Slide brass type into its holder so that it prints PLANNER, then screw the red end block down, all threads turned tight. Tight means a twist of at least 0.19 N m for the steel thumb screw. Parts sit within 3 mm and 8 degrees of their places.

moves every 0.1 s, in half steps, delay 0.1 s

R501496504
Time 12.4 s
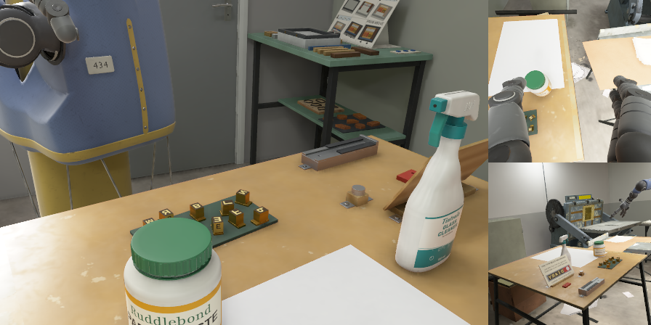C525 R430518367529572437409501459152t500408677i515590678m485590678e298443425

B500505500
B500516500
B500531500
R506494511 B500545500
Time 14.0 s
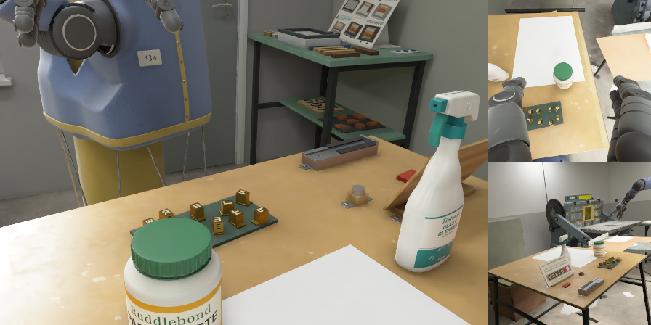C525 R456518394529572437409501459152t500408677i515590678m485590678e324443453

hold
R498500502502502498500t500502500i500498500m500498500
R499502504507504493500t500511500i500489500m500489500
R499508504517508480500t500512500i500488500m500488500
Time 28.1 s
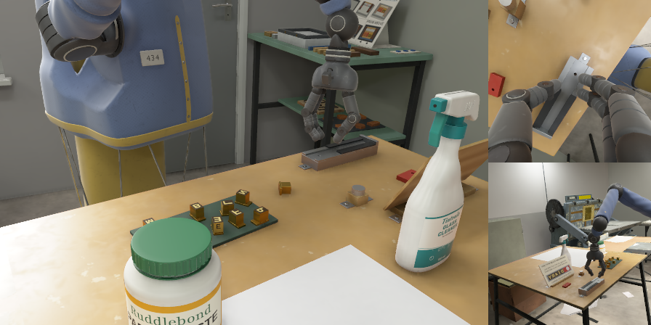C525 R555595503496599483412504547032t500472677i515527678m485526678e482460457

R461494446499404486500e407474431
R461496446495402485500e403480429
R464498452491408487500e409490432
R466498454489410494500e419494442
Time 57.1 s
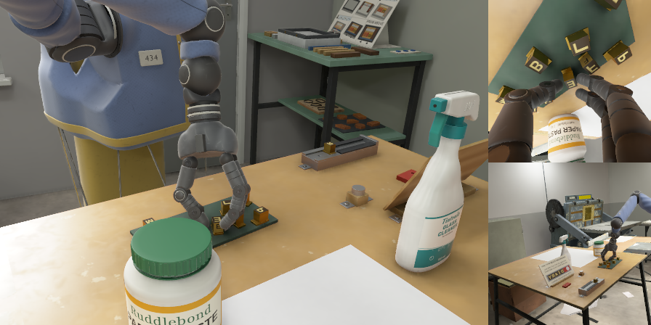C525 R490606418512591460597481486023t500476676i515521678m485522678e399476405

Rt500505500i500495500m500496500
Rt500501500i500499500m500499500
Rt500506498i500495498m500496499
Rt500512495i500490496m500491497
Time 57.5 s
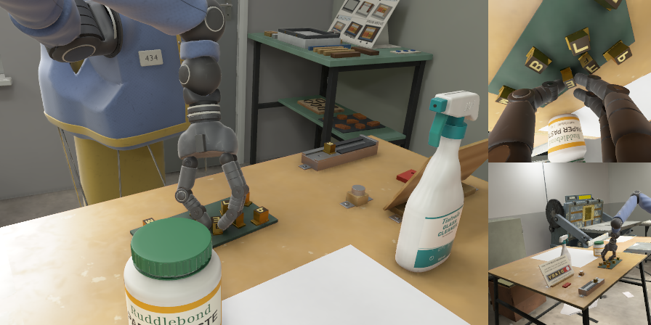C525 R490606418512591460597481486014t500481677i515517678m485518678e399476405

R500492502t500516493i500487495m500488496
R500482502t500513494m500492496
R502466508500496502500t500511496m500496499e485482509
R507446515501488506500t500508497i500488496
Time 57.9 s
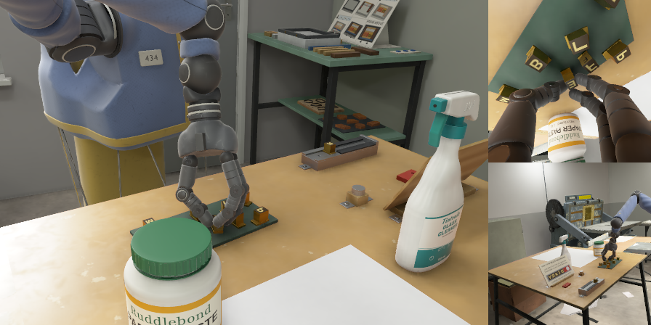C525 R490605418512591460597481486005t500485675i515518678m485508674e399475405

R521440533501468514500t500507498m500501501
R535454556500442522500t500506498i500489497m500502501e520470519
R547474574499420525500t500505498i500491497m500503501e534478516
R553488583496406523500t500503499m500504502e534488510
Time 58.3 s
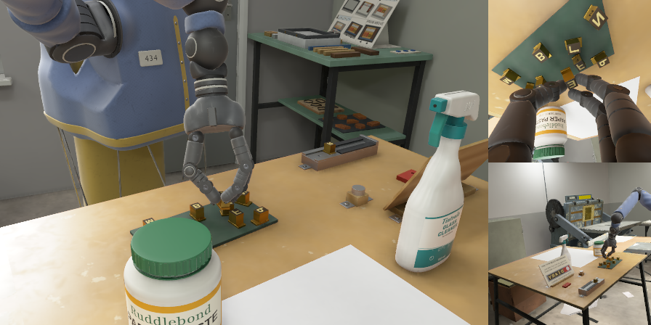C525 R494595425513592464599490510006t500485675i515518678m485508675e400468410

R554496587495400517500t500502499i500493497m500504501e529498504
R554498589492400512500t500501500i500494498m500504502e527506501
R554498589490398510500m500503501e529508501
R556498589488400513500t500503499i500493498e538506505
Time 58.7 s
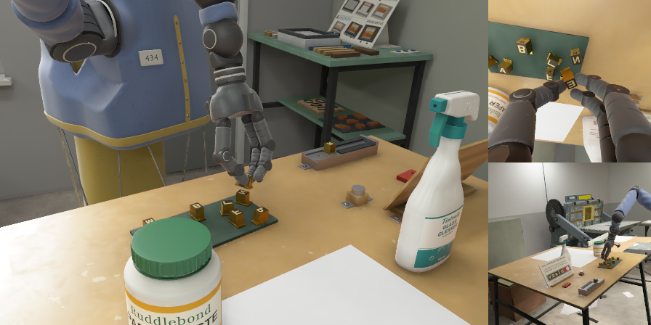C525 R507593442522593472569506573009t500483676i515517678m485512676e409465412

R558496588489400516500e547502509
R558496590490398520500m500499500e560498515
R558496587495400525500i500494498e567496521
R558498587500400531500i500495498m500499500e581496529
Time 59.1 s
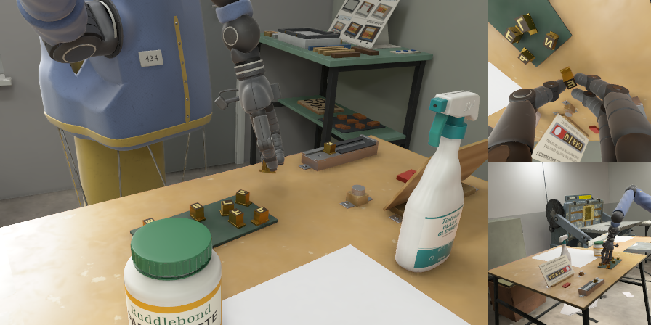C525 R519593461527595483500518598010t500483676i515517678m485514677e421463416

R557498583506404531500t500503499m500501500e587498536
R559496580512404532500t500502499e594498541
R556498579516404531500e601504547
R556502579521402526500e602508551
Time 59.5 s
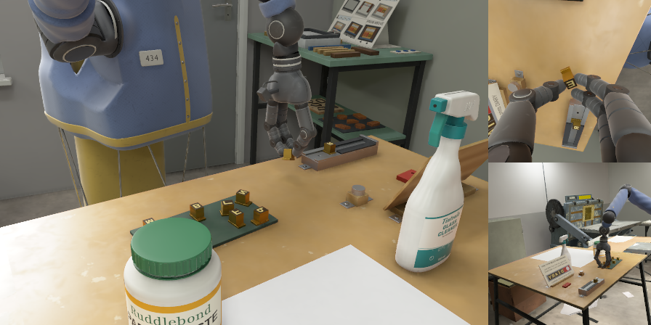C525 R532594478509600501432506573010t500483676i515517678m485514677e441461424

R554508577526406519500t500505499i500494498m500499500e600514554
R551518576529412511500t500506498i500493498m500498499e593522549
R546528570529420502500e582528543
R532522547520444500500
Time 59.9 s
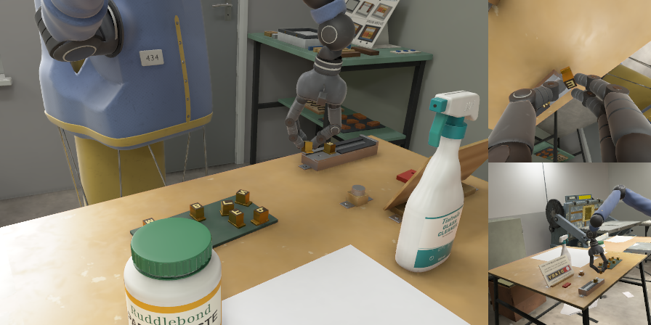C525 R543596495487598517402485511010t500483676i515517678m485514677e463463436

R515510526512470498500t500504499i500494498m500500501
R504498511506488497500t500503499m500501501
R499498504
Rt500502499i500495498m500501500
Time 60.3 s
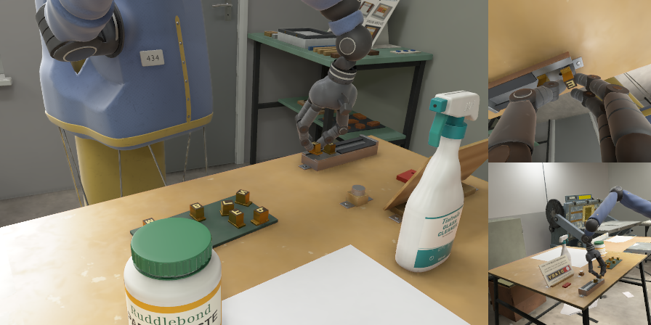C525 R548599501481595523403485482010t500483677i515517678m485513677e471465441

Rm500502500
Rt500501500i500496499
hold
R498500502498502498500t500504499i500495498m500499500
